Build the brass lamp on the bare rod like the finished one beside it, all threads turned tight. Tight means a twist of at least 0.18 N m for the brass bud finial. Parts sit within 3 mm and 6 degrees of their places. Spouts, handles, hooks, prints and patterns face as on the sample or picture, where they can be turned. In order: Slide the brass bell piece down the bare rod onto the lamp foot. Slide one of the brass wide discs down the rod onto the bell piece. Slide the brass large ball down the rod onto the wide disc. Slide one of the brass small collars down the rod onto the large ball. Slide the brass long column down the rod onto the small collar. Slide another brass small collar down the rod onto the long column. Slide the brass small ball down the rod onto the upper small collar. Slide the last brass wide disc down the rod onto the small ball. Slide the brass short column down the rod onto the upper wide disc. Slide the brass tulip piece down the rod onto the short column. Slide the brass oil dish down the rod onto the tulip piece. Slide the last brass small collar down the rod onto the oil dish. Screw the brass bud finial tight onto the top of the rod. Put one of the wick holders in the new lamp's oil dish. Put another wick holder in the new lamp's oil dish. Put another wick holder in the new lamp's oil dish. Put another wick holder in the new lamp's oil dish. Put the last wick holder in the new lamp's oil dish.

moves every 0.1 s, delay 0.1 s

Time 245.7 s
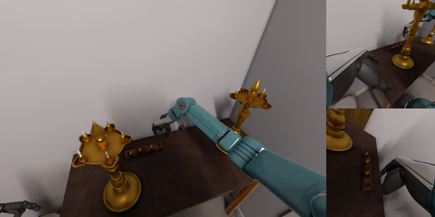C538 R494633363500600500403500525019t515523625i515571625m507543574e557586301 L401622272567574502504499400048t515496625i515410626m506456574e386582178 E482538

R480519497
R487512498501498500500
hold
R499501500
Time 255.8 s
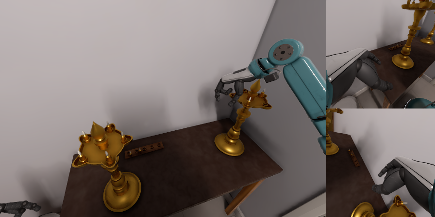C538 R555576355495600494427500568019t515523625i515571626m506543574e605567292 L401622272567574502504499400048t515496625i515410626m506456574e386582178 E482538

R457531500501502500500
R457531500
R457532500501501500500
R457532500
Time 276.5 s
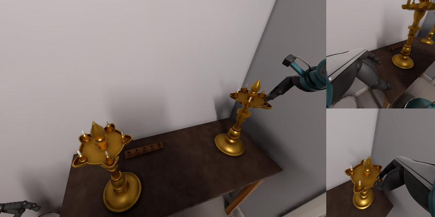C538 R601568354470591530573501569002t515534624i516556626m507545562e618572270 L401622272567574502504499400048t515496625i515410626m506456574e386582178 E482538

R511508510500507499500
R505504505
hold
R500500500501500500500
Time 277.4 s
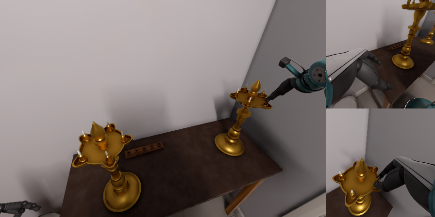C538 R604570356473591533577500564002t515534624i516556626m507545562e618572270 L401622272567574502504499400048t515496625i515410626m506456574e386582178 E482538

R499506500
R500506500
R500506500
R500505500
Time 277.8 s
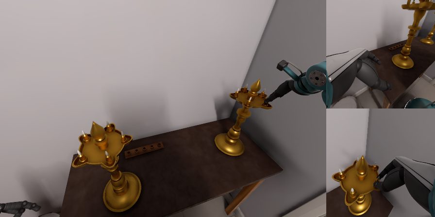C538 R604572356473591533577500564002t515534624i516556626m507545562e618574269 L401622272567574502504499400048t515496625i515410626m506456574e386582178 E482538

R500506500
R500505500
hold
hold
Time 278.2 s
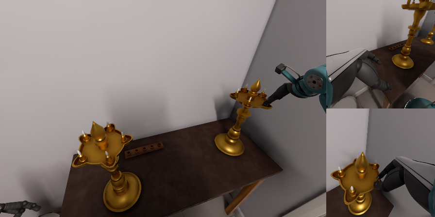C538 R604575356473591533577500564002t515534624i516556626m507545562e617575269 L401622272567574502504499400048t515496625i515410626m506456574e386582178 E482538

hold
Rt501506498i501495498
Rt500499500i500499500
Ri500501500
Rt500498500i500501500
Rt500498500i500502500
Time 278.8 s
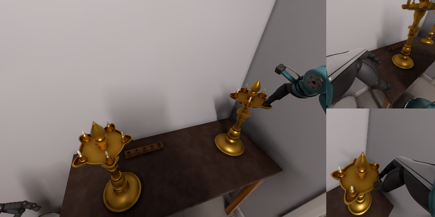C538 R604574356473591533577500564004t515532624i516557626m507545562e617575269 L401622272567574502504499400048t515496625i515410626m506456574e386582178 E482538

Rt500498500i499503500
Rt500493500i499510500m500499504
Rt500495500
Rt501498500m500499508
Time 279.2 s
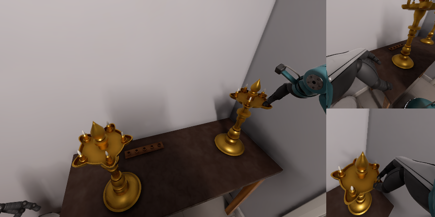C538 R604574356473591533577500564012t515527624i515564626m507544565e617575269 L401622272567574502504499400048t515496625i515410626m506456574e386582178 E482538

Ri500502500m500500505
Rt500501500m500501504
Rm500500502
Rm499500502
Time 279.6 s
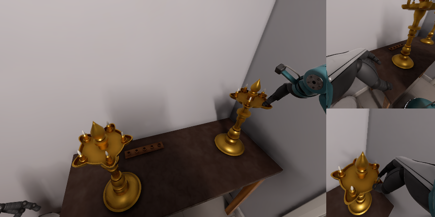C538 R604574356473591533577500564014t515527624i515568626m507544571e617575269 L401622272567574502504499400048t515496625i515410626m506456574e386582178 E482538

R500499500m499500502
R500498500m500500502
R500497500
R500493500m500500501
R500486500m500500501
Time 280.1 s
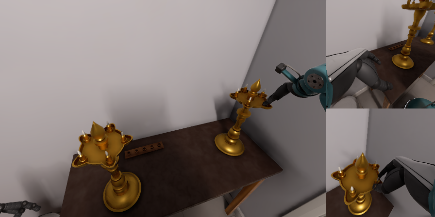C538 R604573356473591533577500564014t515527624i515568626m506544573e618574269 L401622272567574502504499400048t515496625i515410626m506456574e386582178 E482538

R497478498500498500500
R491471495500494501500
R480470492501489501500e505483506
R468474490502485502500
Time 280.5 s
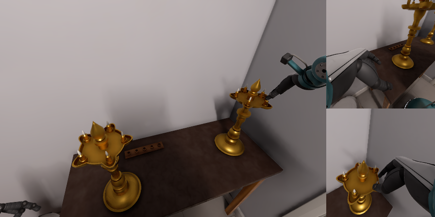C538 R601563355470590531573500568014t515527624i515568626m506544574e619567272 L401622272567574502504499400048t515496625i515410626m506456574e386582178 E482538

R459484489501482502500
R454496490501481502500
R452506492501480502500
R451514493501480502500
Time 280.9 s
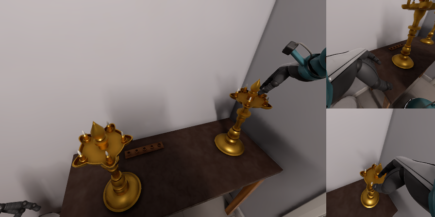C538 R583558351461589524553500585014t515527624i515568626m506544574e618567275 L401622272567574502504499400048t515496625i515410626m506456574e386582178 E482538

R451519494500481502500
R451523494500481502500
R452526495500481501500
R453529496500481501500
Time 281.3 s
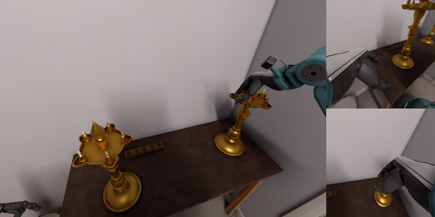C538 R562567348455588513527500596014t515527624i515568626m506544574e615572276 L401622272567574502504499400048t515496625i515410626m506456574e386582178 E482538

R454531497500482501500
R455533497500482500500
R459533498501482499500
R464530499501484499500
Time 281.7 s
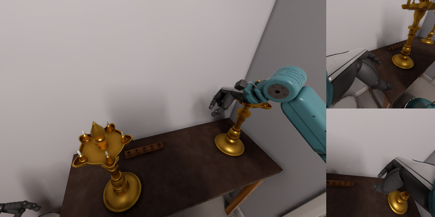C538 R542580346453588500500500600014t515527624i515568626m506544574e608579279 L401622272567574502504499400048t515496625i515410626m506456574e386582178 E482538

R472525500500488499500
R480518501500491499500
R488511501500494499500
R495504500
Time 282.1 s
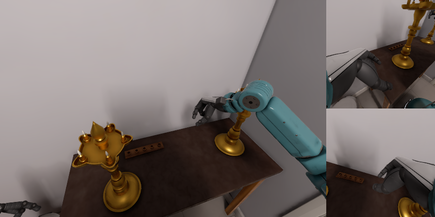C538 R531590346455589492483500599014t515527624i515568626m506544574e604583281 L401622272567574502504499400048t515496625i515410626m506456574e386582178 E482538

hold
hold
hold
R503507494500502500500
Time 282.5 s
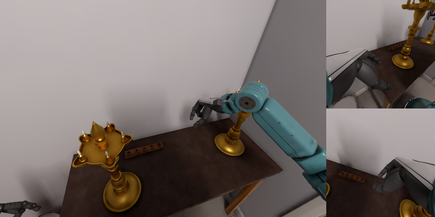C538 R531590346456589492482500598014t515527624i515568626m506544574e603583282 L401622272567574502504499400048t515496625i515410626m506456574e386582178 E482538

R507514488500504500500
R511522481500507500500
R513528477500509499500
R514530475500510499500
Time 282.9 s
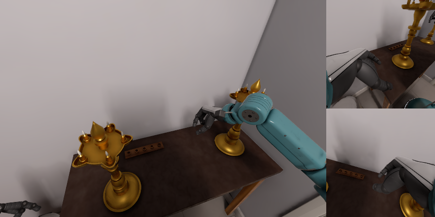C538 R535599339456590496491500600014t515527624i515568626m506544574e608586271 L401622272567574502504499400048t515496625i515410626m506456574e386582178 E482538

R513528476500509499500
R511522482500507499500
R507515488500504499500
R504508494500502499500
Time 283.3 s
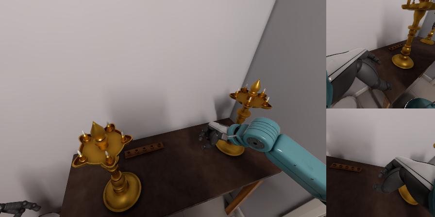C538 R539609331456590501502500600014t515527624i515568626m506544574e611589258 L401622272567574502504499400048t515496625i515410626m506456574e386582178 E482538

hold
hold
hold
hold
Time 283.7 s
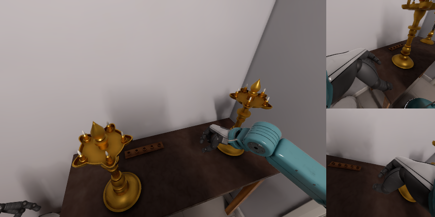C538 R540609330457590501502500600014t515527624i515568626m506544574e611589257 L401622272567574502504499400048t515496625i515410626m506456574e386582178 E482538

hold
hold
hold
hold
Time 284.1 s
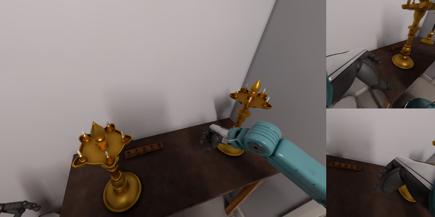C538 R540609330457590501502500600014t515527624i515568626m506544574e611589257 L401622272567574502504499400048t515496625i515410626m506456574e386582178 E482538

hold
hold
hold
hold
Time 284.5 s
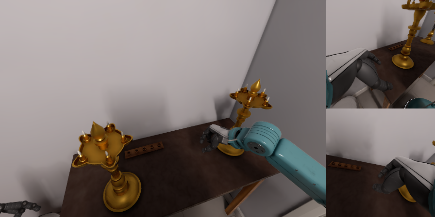C538 R540609330457590501502500600014t515527624i515568626m506544574e611589257 L401622272567574502504499400048t515496625i515410626m506456574e386582178 E482538

done
